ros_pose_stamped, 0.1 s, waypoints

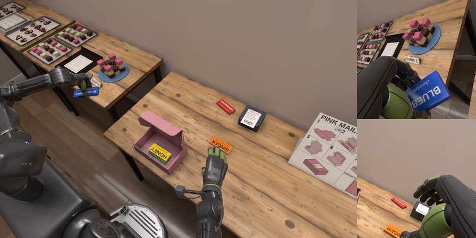R 467 -296 1097, 46 45 -76, 81 14 57, 64, tips 16 7 125, 21 86 125, 4 86 125, -13 86 122, -27 89 109. L 429 410 1110, 2 3 -100, -70 -71 -4, 47, tips 14 -12 124, 21 -74 126, 4 -75 125, -13 -75 122, -28 -71 109. Base. Camera 154 -470 1842, 43 42 -80, 62 -78 -8
right_pose: {position: {x: 0.4671, y: -0.2956, z: 1.0973}, orientation: {x: 0.560, y: 0.754, z: 0.340, w: 0.055}}
right_gripper: {position: 0.0639}
right_thumb: {thumb_x: 0.0155, thumb_y: 0.0073, thumb_z: 0.1246}
right_index: {index_x: 0.0212, index_y: 0.0861, index_z: 0.1253}
right_middle: {middle_x: 0.0041, middle_y: 0.0863, middle_z: 0.1250}
right_ring: {ring_x: -0.0128, ring_y: 0.0864, ring_z: 0.1218}
right_little: {little_x: -0.0272, little_y: 0.0886, little_z: 0.1092}
left_pose: {position: {x: 0.4290, y: 0.4097, z: 1.1099}, orientation: {x: -0.925, y: 0.380, z: -0.005, w: 0.019}}
left_gripper: {position: 0.0475}
left_thumb: {thumb_x: 0.0139, thumb_y: -0.0122, thumb_z: 0.1244}
left_index: {index_x: 0.0208, index_y: -0.0745, index_z: 0.1258}
left_middle: {middle_x: 0.0038, middle_y: -0.0748, middle_z: 0.1252}
left_ring: {ring_x: -0.0128, ring_y: -0.0752, ring_z: 0.1219}
left_little: {little_x: -0.0279, little_y: -0.0710, little_z: 0.1094}
base: {forward: 0.0000, left: 0.0000, turn_left: 0.000}

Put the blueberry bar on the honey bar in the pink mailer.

right_pose: {position: {x: 0.4674, y: -0.2950, z: 1.0974}, orientation: {x: 0.560, y: 0.754, z: 0.341, w: 0.054}}
right_thumb: {thumb_x: 0.0163, thumb_y: 0.0072, thumb_z: 0.1238}
right_index: {index_x: 0.0212, index_y: 0.0865, index_z: 0.1252}
right_middle: {middle_x: 0.0042, middle_y: 0.0864, middle_z: 0.1250}
right_ring: {ring_x: -0.0128, ring_y: 0.0865, ring_z: 0.1218}
right_little: {little_x: -0.0271, little_y: 0.0886, little_z: 0.1092}
left_pose: {position: {x: 0.4277, y: 0.3785, z: 1.1103}, orientation: {x: -0.928, y: 0.372, z: -0.005, w: 0.014}}
left_gripper: {position: 0.0334}
left_thumb: {thumb_x: 0.0139, thumb_y: -0.0254, thumb_z: 0.1225}
left_index: {index_x: 0.0213, index_y: -0.0682, index_z: 0.1250}
left_middle: {middle_x: 0.0040, middle_y: -0.0700, middle_z: 0.1242}
left_ring: {ring_x: -0.0126, ring_y: -0.0735, ring_z: 0.1216}
left_little: {little_x: -0.0279, little_y: -0.0708, little_z: 0.1094}
base: {forward: -0.0001, left: -0.0002, turn_left: 0.000}
